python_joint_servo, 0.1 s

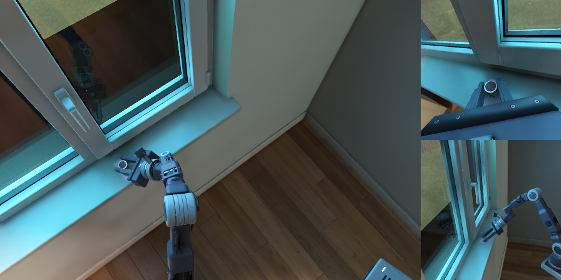R joints 5 36 16 101 73 38 -120, 564 212 25, 32 74 -59, 92 -39 0, 32. Camera 151 -76 1198, 39 -1 -92, -2 -100 0
arm.servo_j([0.093, 0.637, 0.278, 1.762, 1.266, 0.658, -2.092])
arm.gripper.move(0.032)

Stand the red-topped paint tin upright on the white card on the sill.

arm.servo_j([0.093, 0.639, 0.278, 1.762, 1.266, 0.657, -2.093])
arm.gripper.move(0.050)
